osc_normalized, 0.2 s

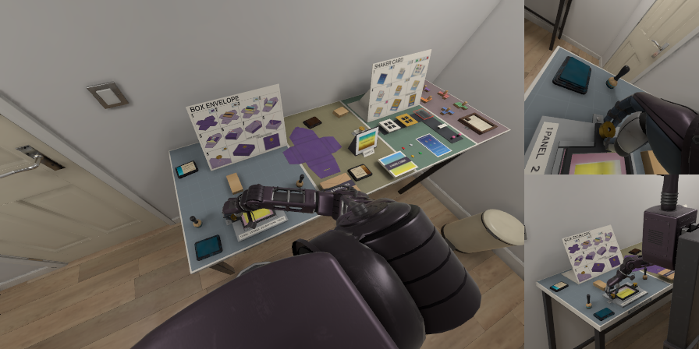R 371 -48 38, -1 0 -100, 58 82 -1, 16, tips 5 25 103, 21 54 105, 5 54 105, -8 34 51, -17 33 46. Base. Head -29 57. Camera 113 -37 712, 47 -26 -84, -48 -88 0

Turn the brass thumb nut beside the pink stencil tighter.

[0.001, -0.001, 0.003, -0.001, -0.002, -0.567, 0.96, 0.009, 0.002, -0.003, 0.000, 0.000, 0.000, 0.000, 0.000, 0.000, 0.002, 0.000, -0.009, -0.003, 0.000, -0.009, 0.000, 0.000, 0.000, 0.000, 0.000]
